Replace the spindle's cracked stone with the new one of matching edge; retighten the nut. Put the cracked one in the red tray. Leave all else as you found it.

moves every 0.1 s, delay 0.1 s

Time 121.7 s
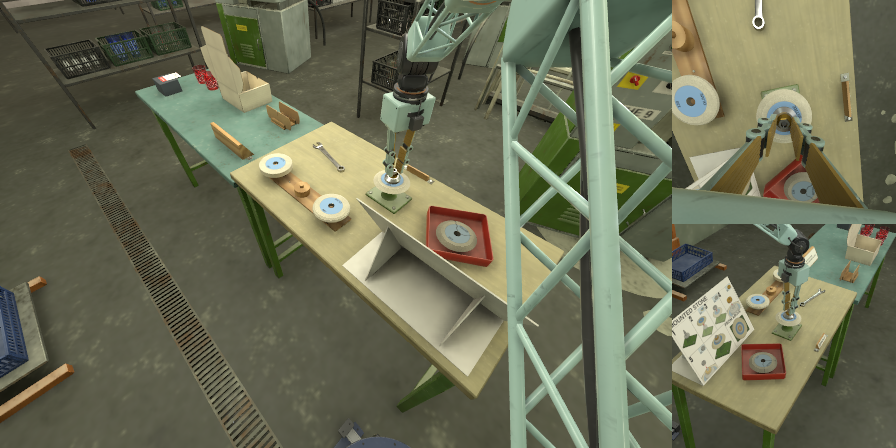C551 R546649428500600500584500555028e544503327

R500500501500457500500
R500500500500457500500
R500500500500457500500
R500500500500457500500
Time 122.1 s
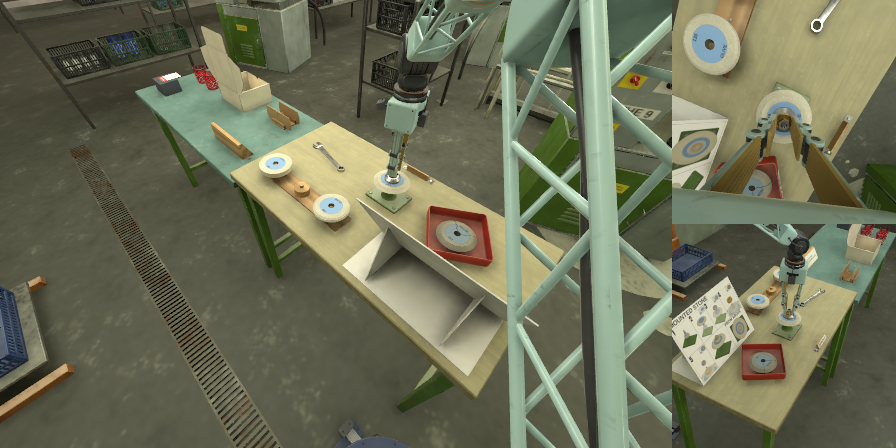C551 R546649428500600500535500594028e544503327

R500500500500457500500
R500500500500457500500
R500499500500458500500
R500500500499458500500
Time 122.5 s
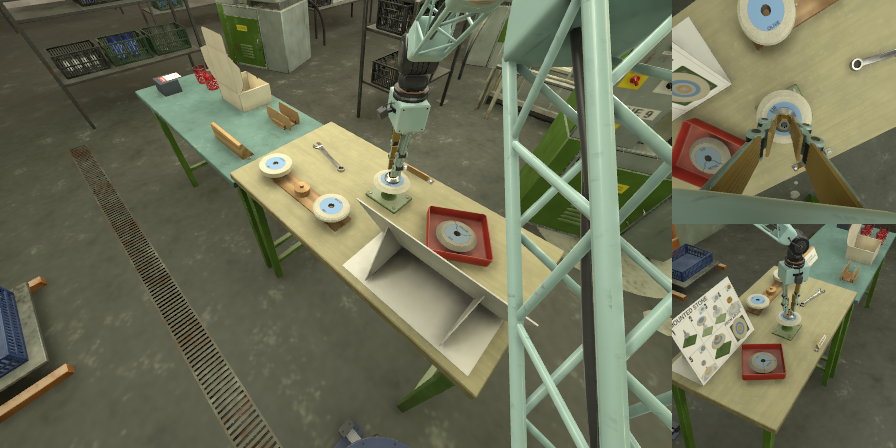C551 R546649428500600500474500597028e544503326

R500500500499457500500
R500500500500457500500
R500500500500457500500
R500500500500457500500
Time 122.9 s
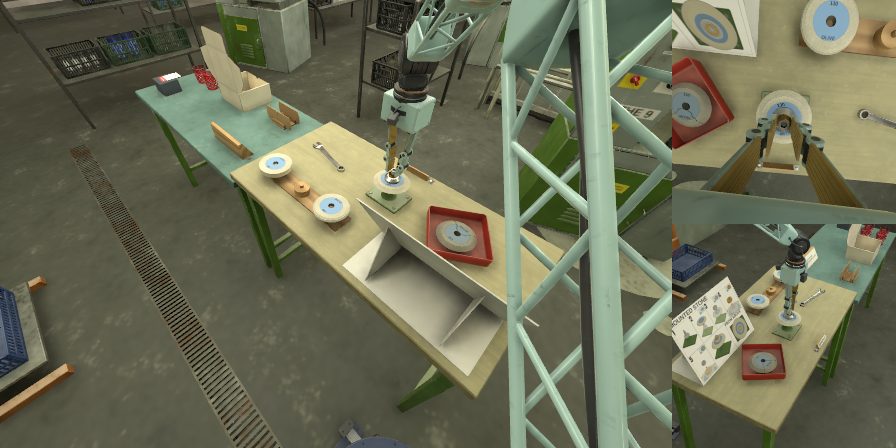C551 R546649428500600500423500564028e544503327

R500501500500457500500
R500501499500457500500
R500499500500457500500
R500499501500457500500
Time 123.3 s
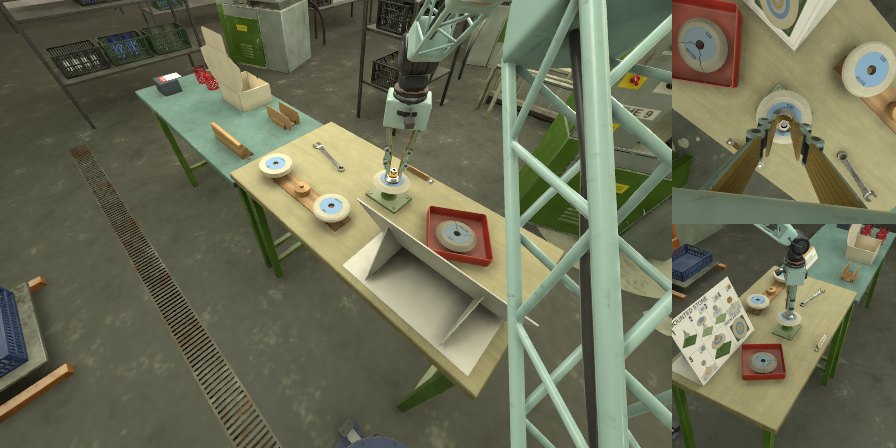C551 R546649428500600500400500506028e544503327

R500500500500457500500
R500500499500457500500
R500500500500458500500
R500500500500458500500
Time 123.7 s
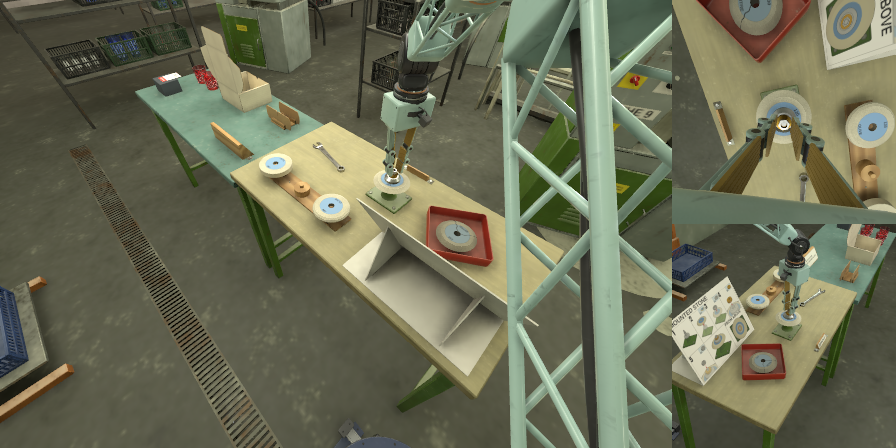C551 R546649428500600500415500447028e544503327

R500500500500457500500
R500500500500457500500
R500500500500457500500
R500500500500457500500
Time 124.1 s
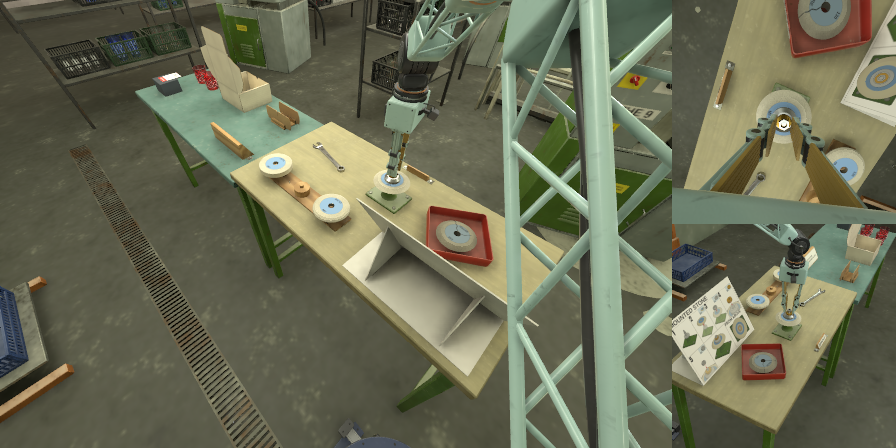C551 R546649428500600500462500407028e544503327

R500500500500457500500
R500500500500457500500
R499500500500457500500
R500500500500458500500
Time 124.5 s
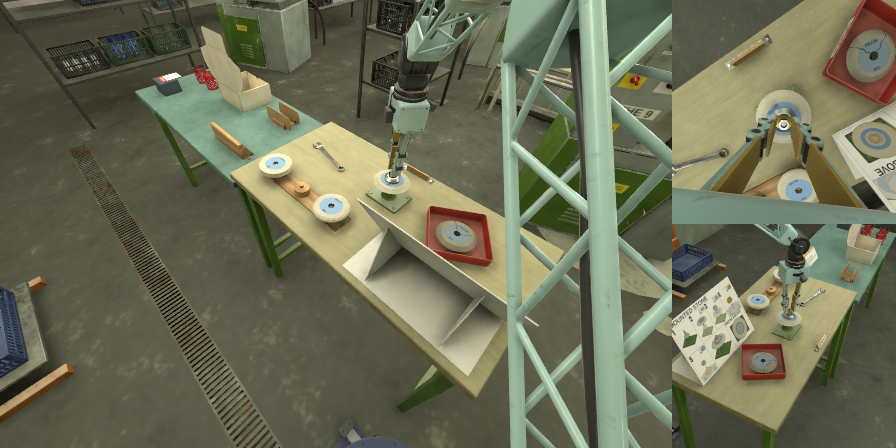C551 R546649428500600500516500401028e544504327

R500500500500458500500
R500500500500467500500
R500500500500482500500
hold
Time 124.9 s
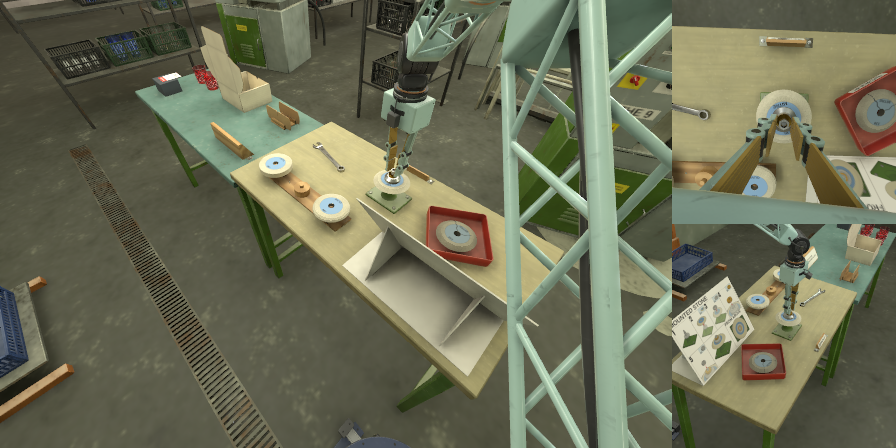C551 R546649428500600500565500424028e544503327

R500500500
R500500500500501500483
hold
hold
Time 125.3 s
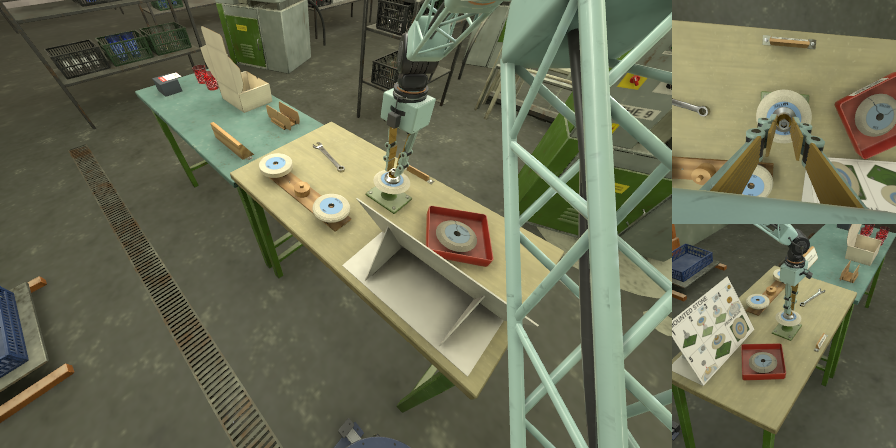C551 R546649428500600500565500424022e544504327

hold
hold
hold
R500500500500509500492
R500500500500526500500
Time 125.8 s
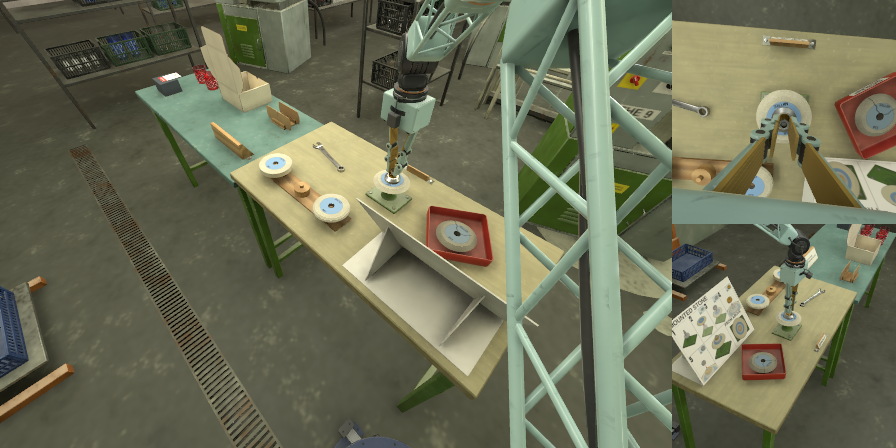C551 R546649428500600500564500423018e544504327

R500500500500539500500
R500500500500543500500
R500500500500543500500
R500500500500542500500
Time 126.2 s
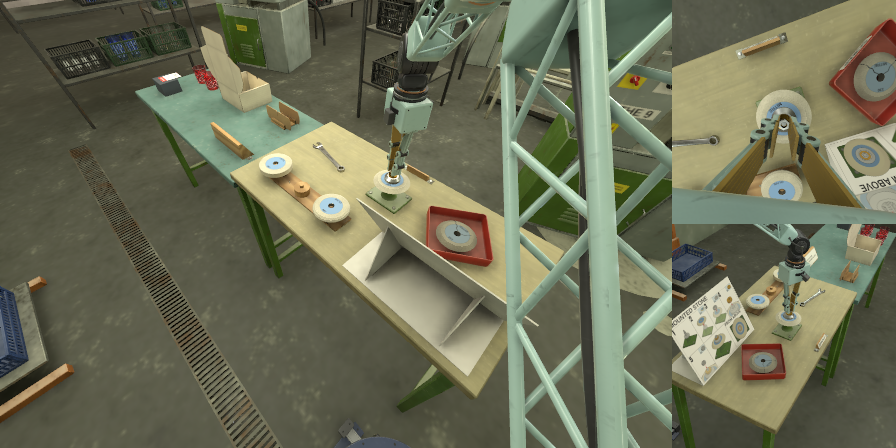C551 R546649428500600500515500401018e544504327

R500500500500542500500
R500500500500543500500
R500500500500543500500
R500500500500543500500
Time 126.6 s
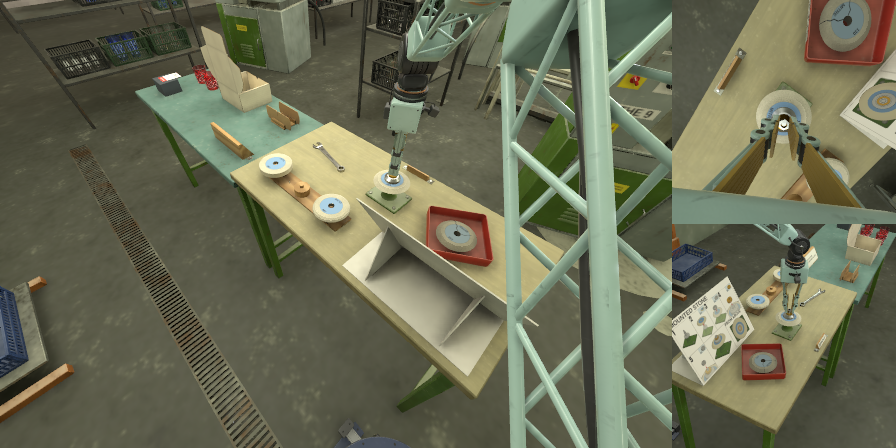C551 R546649428500600500454500411018e544504327

R500500500500543500500
R500500500500543500500
R500500500500543500500
R500500500500543500500
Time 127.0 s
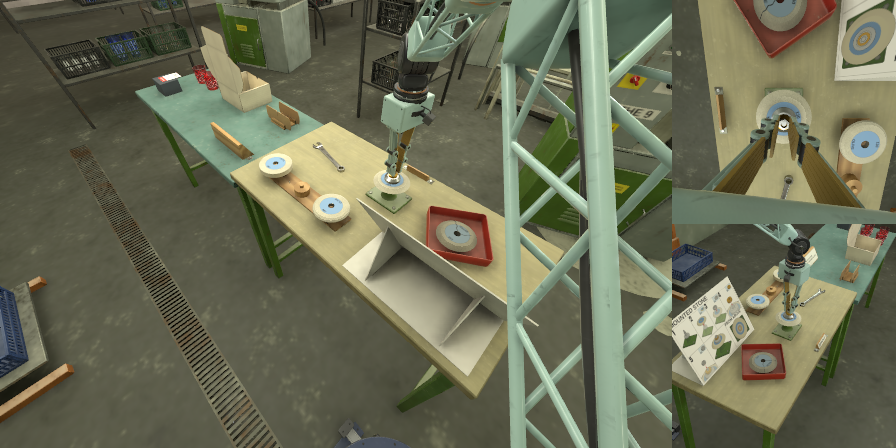C551 R546649428500600500411500455018e544504327

R500500500500543500500
R500500500500543500500
R500500500500542500500
R500500500500542500500
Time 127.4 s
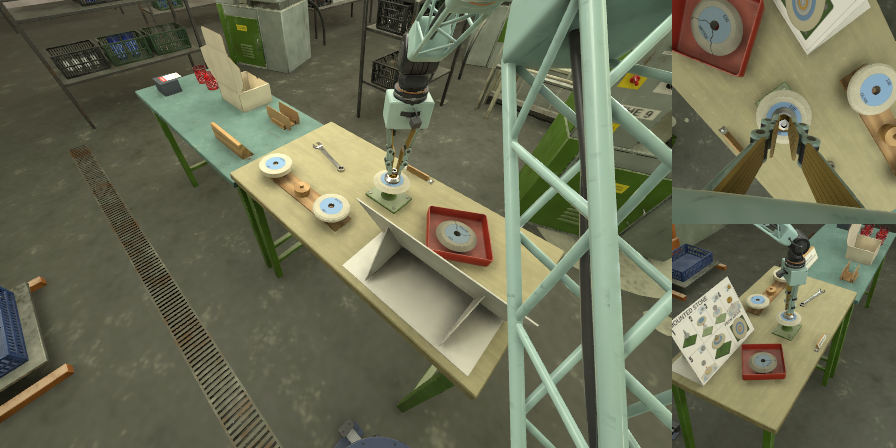C551 R546649428500600500401500515018e544503327

R500500500500543500500
R500500500500543500500
R500500500500543500500
R500500500500543500500
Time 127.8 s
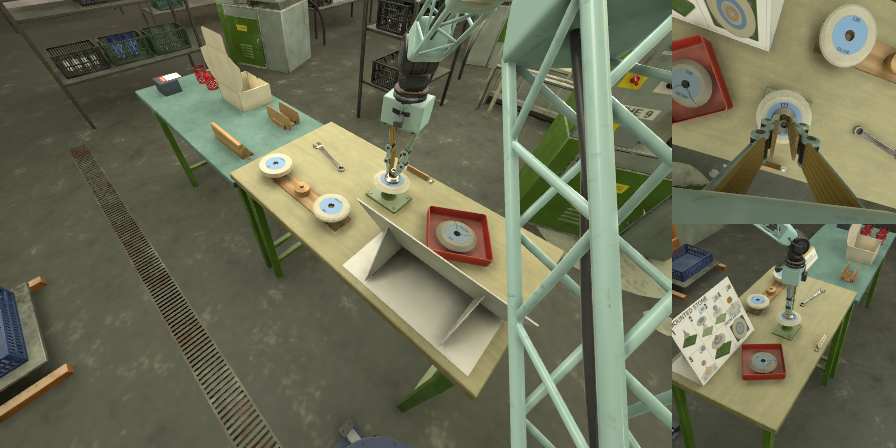C551 R546649428500600500428500570018e544503327

R500500500500543500500
R500500500500543500500
R500500500500543500500
R500500500500543500500
